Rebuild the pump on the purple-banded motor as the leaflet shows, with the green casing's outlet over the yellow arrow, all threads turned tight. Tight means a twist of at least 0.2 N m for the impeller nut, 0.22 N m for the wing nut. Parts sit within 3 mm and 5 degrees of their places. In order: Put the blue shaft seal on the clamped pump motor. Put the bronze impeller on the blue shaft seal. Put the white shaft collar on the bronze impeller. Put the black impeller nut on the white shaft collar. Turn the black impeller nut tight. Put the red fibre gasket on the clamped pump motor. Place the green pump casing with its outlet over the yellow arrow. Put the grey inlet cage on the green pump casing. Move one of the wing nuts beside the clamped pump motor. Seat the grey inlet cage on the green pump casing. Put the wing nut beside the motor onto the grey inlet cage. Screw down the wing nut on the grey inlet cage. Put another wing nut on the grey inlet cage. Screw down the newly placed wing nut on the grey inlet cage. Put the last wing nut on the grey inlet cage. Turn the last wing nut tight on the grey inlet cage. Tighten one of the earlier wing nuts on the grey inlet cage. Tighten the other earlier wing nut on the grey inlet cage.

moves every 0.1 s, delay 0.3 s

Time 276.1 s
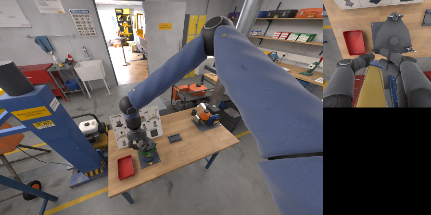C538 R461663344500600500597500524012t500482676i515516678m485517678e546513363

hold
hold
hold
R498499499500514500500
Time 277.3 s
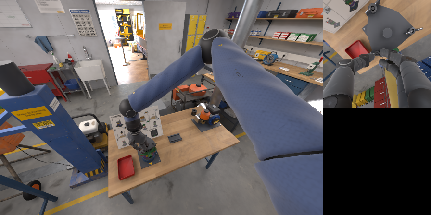C538 R460667344500600500594500465013t500481677i515516678m485517678e547521366

hold
hold
R498499500500516499500e500504501
R498499500500533499500t500501500
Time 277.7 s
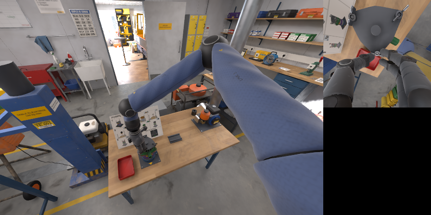C538 R459667344500600500571500429013t500482677i515517678m485517678e549526367

R498499501501538500500
R498500501501539500500e507514503
R498499501500539500500
R499499501500537500500
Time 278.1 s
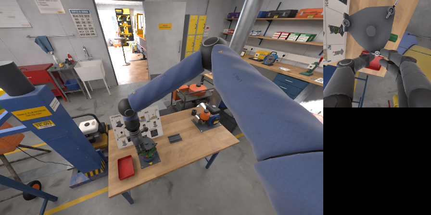C538 R459667345500600500551500414013t500482677i515517678m485517678e549528367

R499500500500524500500
R499499499
hold
hold
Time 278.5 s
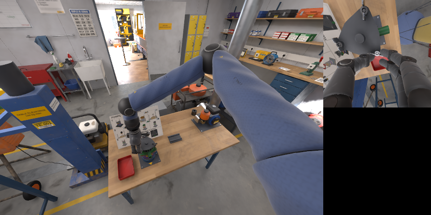C538 R459667346500600500498500400013t500482677i515517678m485517678e552533368

R499499498500496500500t500493500i500509500m500508500e498496499
R499498498500490500500t500482499i500520499m500516500e498494499
R499488498500486500500t500474499i500530499m500523500
R501477498501486500500t500465498i500532499m500526500
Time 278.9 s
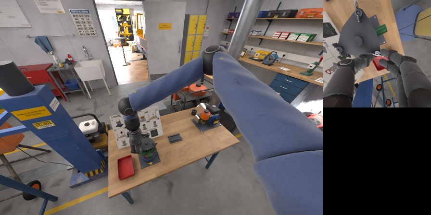C538 R459667346500600500491500400013t500481677i515517678m485517678e552534368

R507468501505494503500t500480500i500518500m500519500
R515464503509503507500t500493501i500507501m500511500
R522463505513508510500t500502501i500500501
R524465506515510512500e546476490
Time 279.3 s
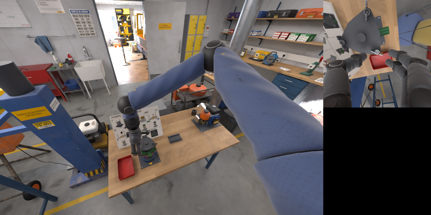C538 R459663345500600501511501401065t500455676i515544677m485539678e552528367

R523468506514510512500i500499500
R520472505512509511500
R514479504508507508500
R508486503505504505500
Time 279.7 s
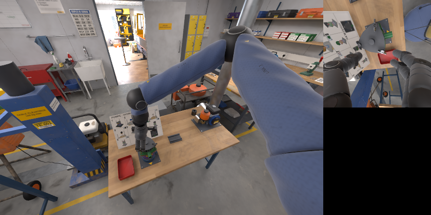C538 R467647348487597519500520402081t500448677i515551678m485550678e569517364

R503493501503502503500
hold
hold
hold
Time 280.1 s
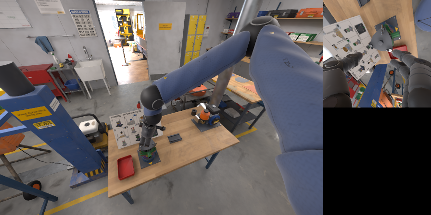C538 R474637351477591534487531406080t500448677i515551678m485550678e581512361

hold
hold
hold
hold
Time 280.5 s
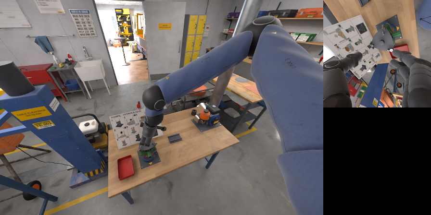C538 R474637351476591535486532406080t500448677i515551678m485550678e582512361

hold
hold
hold
hold
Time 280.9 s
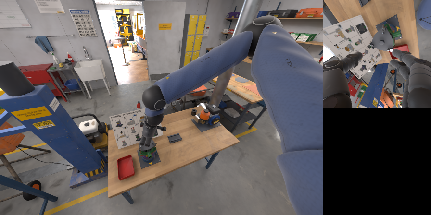C538 R474637351476591535486532406080t500448677i515551678m485550678e582512361

done
